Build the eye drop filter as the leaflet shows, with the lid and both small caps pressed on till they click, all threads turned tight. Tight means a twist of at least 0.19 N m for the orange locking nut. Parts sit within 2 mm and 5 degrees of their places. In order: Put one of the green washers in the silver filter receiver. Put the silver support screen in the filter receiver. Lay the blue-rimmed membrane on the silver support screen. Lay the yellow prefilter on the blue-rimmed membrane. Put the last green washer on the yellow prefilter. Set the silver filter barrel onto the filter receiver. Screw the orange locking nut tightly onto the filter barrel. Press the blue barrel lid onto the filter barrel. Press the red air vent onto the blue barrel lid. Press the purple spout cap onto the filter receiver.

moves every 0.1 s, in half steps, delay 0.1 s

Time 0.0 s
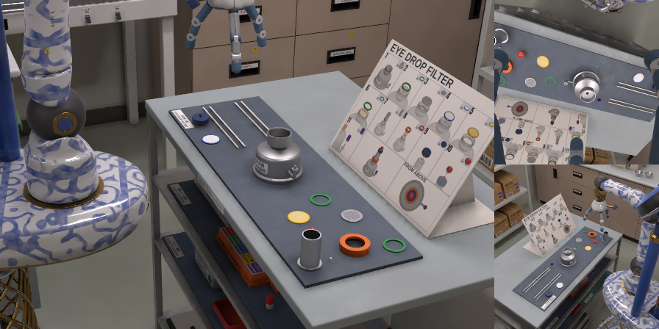C529 R493646622500600500483500599142t500418647i571541647m429541647e413590605

hold
B503496500
B511485500
B520472500
B526464500
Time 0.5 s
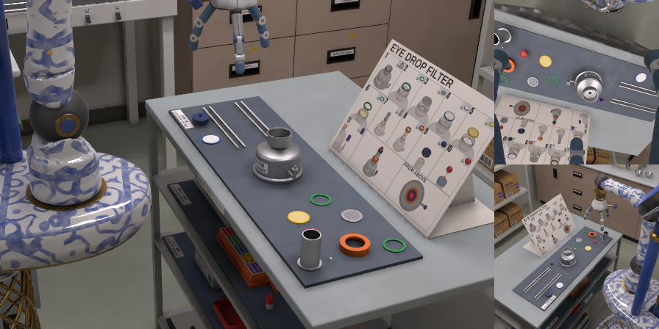C529 R498646617500600499483501599142t500418647i571541647m429541647e418590600

B526463500
B521470500
B512483500
hold
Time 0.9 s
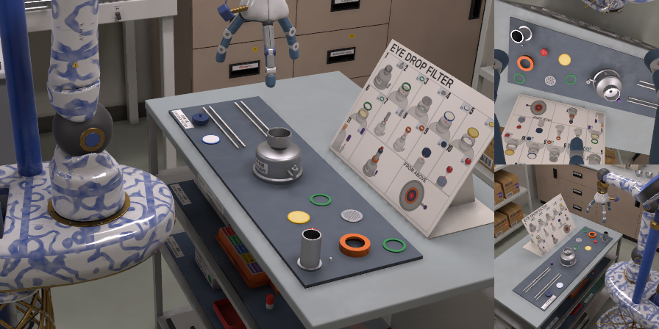C529 R510646605499600500483500599142t500418647i571541647m429541647e429590589

hold
hold
hold
hold
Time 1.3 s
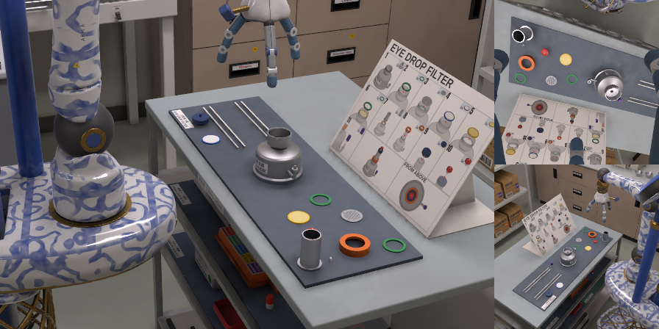C529 R509646606500600500483500599142t500418647i571541647m429541647e429590589

hold
hold
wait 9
R511512495500504500500t500503500i497498500m503499500
R524526492500508500500t500509500i492496500m507496500
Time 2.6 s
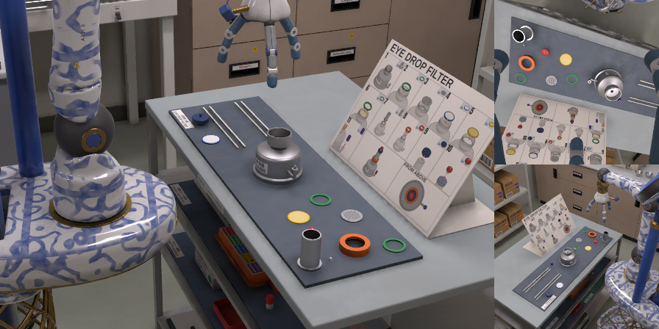C529 R509646606500600500483500599142t500418647i571541647m429541647e430590590

R539540490500512500500t500512500i490494500m510494500
R551552487500514500500t500510500i491495500m509494500
R560562484500518500500t500507500i491495500m509495500
R564566482499520498500t500505500i491495500m509495500
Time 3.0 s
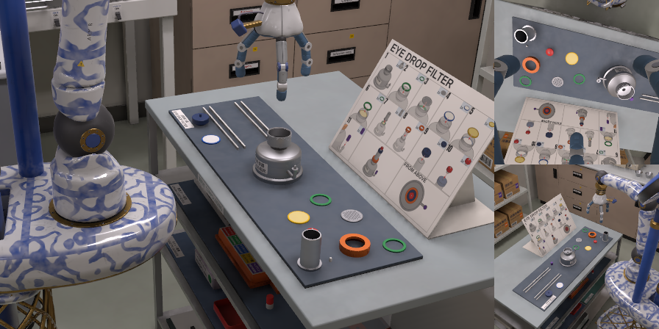C529 R518656603499600500493500600121t500432647i559534647m441534647e439591594

R564566482501520497500t500505500i491495500m509495500
R564566482501520497500t500506500i491495500m509495500
R566568481499520498500t500507500i491494500m509495500
R567568482499520498500t500508500i491494500m509495500
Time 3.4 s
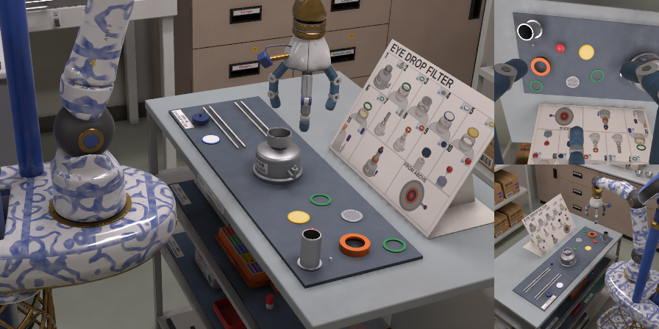C529 R532670600499600500507500600099t500439647i548528647m452528647e454595598

R567568482501520497500t500508500i490494498m510494499
R566566481501520497500t500508499i490494493m510494494
R566566481501522497500t500508500i489494490m510494490
R567568482501522497500t500508499i491495488m510494487
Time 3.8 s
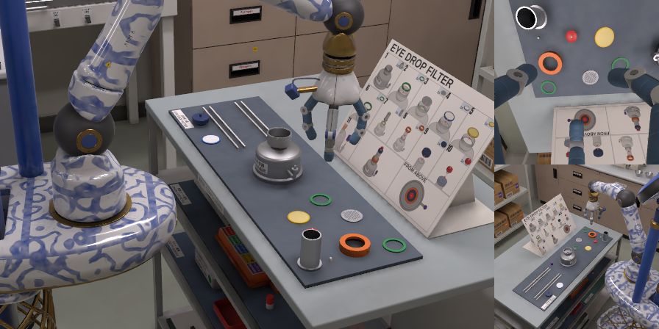C529 R546685596499600500522500598072t500449647i535520642m465520643e469603601

R567568482499520498500t500511494i496498494m504498494
R565566483499520498500t500512490i498499496m503498496
R564566482501520497500t500512488
R566568481501520497500t500513494i490494494m510494494
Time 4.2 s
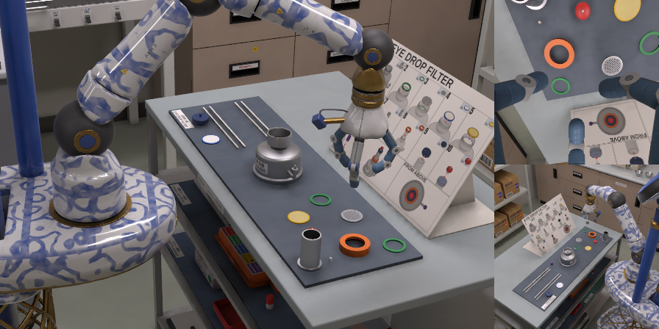C529 R560700592499600500537501593051t500464639i528516633m472516634e485615601

R568568481501520497500t500498501i499500499m500500499
R565566483501520497500t500498500
R554562488501518497500t500499497
R539556490499516498500i502501501m498501501
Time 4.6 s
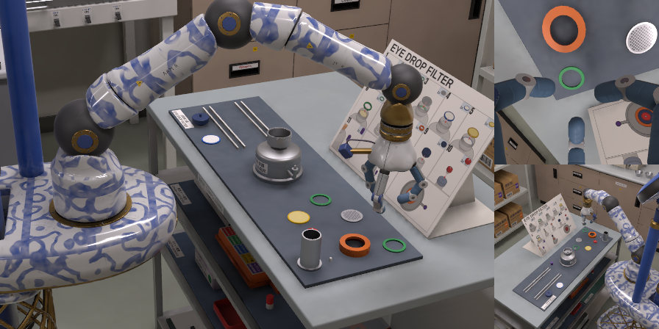C529 R574715588499600500550500587046t500467636i526515632m474515632e497630599

R521544496499512498500t500501498
R509532499501508497500
R502516499e504508507
R500506500
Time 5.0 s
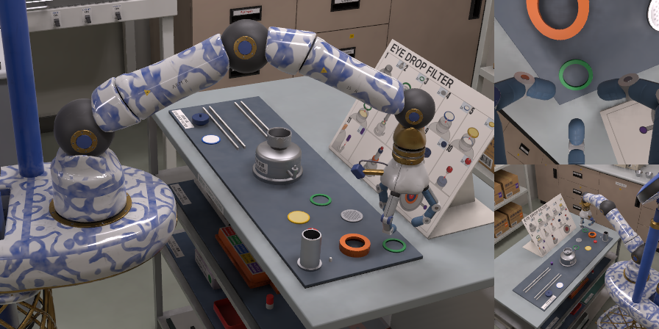C529 R578724587500600500557500582047t500469633i527516632m472516633e501636599

hold
hold
R497516499
R494532499
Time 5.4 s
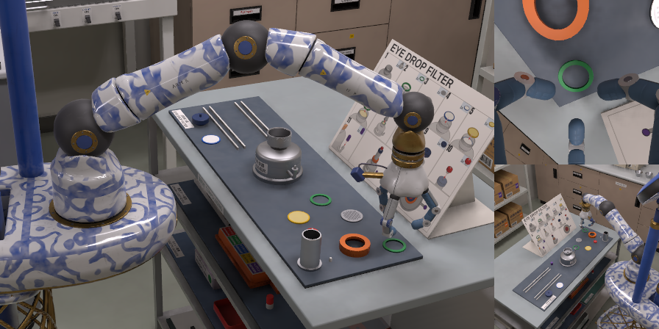C529 R578724587500600500556500583047t500469633i527516632m472516633e501636599

R494540499
R494536499
R497530499
R500526500
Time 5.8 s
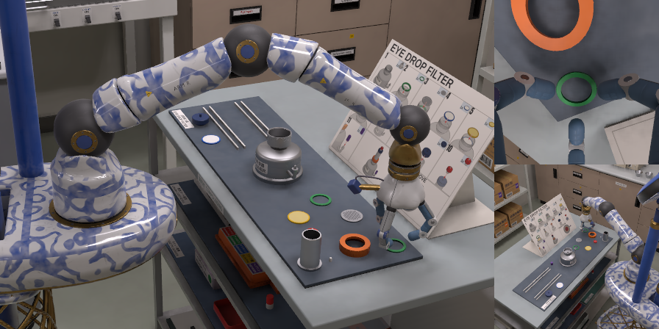C529 R576732587500600500556500583047t500469633i527516632m472516633e502639599

R500516500
hold
hold
hold
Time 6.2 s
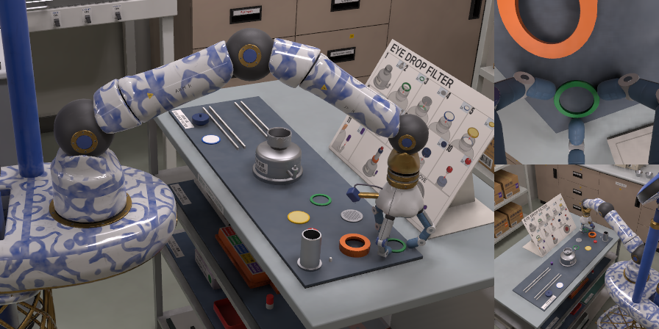C529 R576735587500600500556500583047t500469633i527516632m472516633e502640599

Rt500502500i498499500m503499500
Rt500504500i496498500m505498500
Rm505497500
Rt500503500i497498500
Rt500502499i499499499m502499499
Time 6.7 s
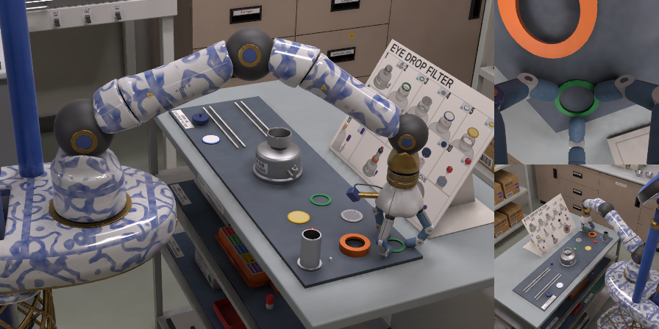C529 R577735587500600500556500583040t500472633i524514633m476514633e502640599

Rt500505498i496497498m505497497
Rt500507497i493496496m507495495
hold
R500498500t500505498i495497497m505496497
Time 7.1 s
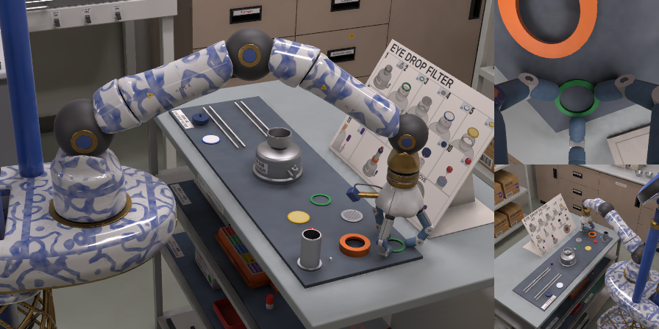C529 R576735587500600500556500583040t500472633i524514633m476514633e502640599

R500486500
R500470500
R494452506500496500500
R486444518498492501500
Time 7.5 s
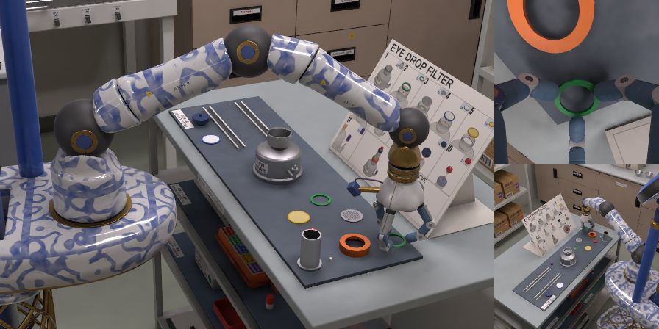C529 R576729587500600500556500583040t500472633i524514632m476514633e501636599

R466452544498488501500
R448464568500488500500
R439472580501488502500
R437474581501486502500t500506497i493496497m506496497
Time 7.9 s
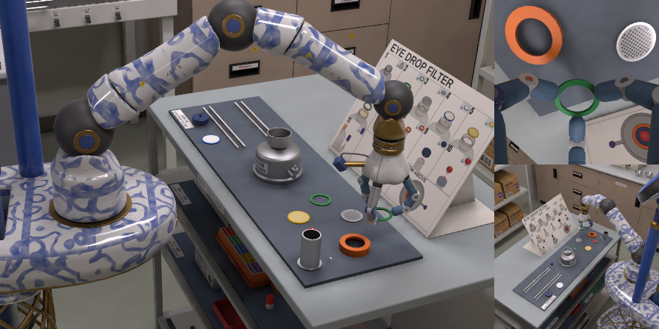C529 R565720602500600500547500588040t500472633i524514632m476514633e492624606

R437474581499486503500m507495496e448452542
R439472580498488501500t500507497i492496496e447458540
R439474580501488502500e449462532
R438474578501488502500
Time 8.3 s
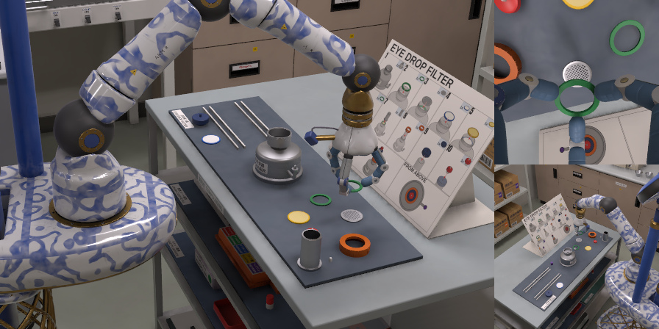C529 R553715617501600500540500592040t500472633i524514632m476514633e480614614

R439472580501488502500
R439474580499488503500t500506497i493496497
R441474579499486503500t500505497i494496497m506496497
R439474580500486500500i495497497m505496497
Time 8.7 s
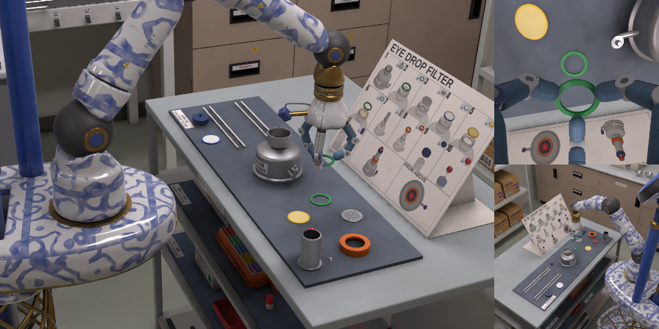C529 R540709634500600499531501595040t500472633i524514633m476514633e470608618

R439472580500488500500
R440474577501488502500
R444476572501488502500
R449478567501490502500
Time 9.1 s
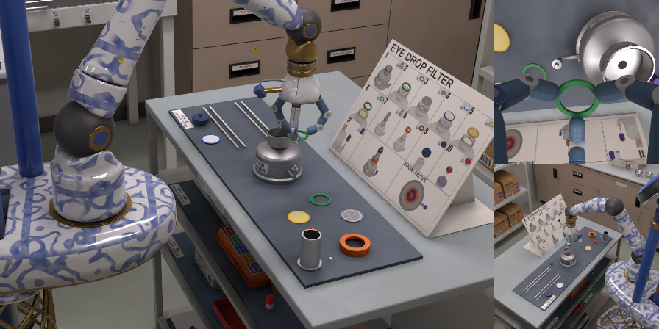C529 R527704651500600500522500598040t500472633i524515632m476515633e460604621

R462482549501492502500
R475490532
R487494517500498500500
hold
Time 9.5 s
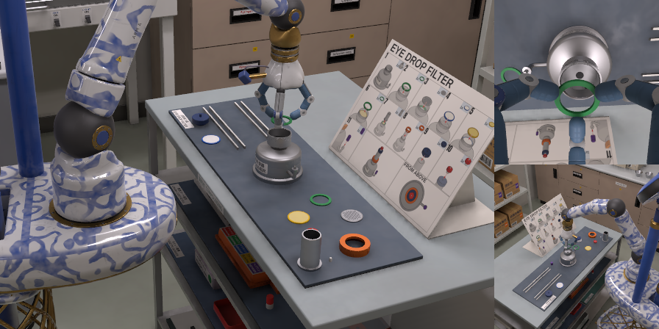C529 R521701659500600500518500598040t500472633i524515632m476515633e457603622

hold
hold
R499512498
R499526498
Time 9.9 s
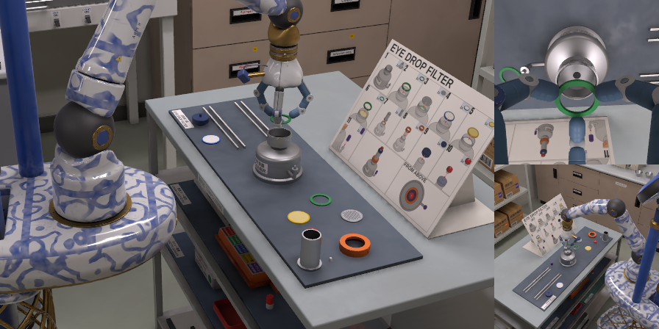C529 R521702659500600500518500598040t500472633i524515632m476515633e457603622

R499530498
R499526498
R499520498e503508512
R502518499
